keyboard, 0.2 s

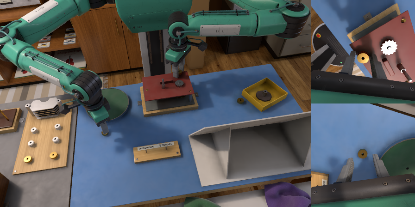R -246 731 537, -1 100 1, -54 -2 84, 44. L 43 686 756, 1 100 0, -55 0 -84, 34. Base. Camera 784, -5 76 65, 100 7 0

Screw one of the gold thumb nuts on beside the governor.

L> q1 x34
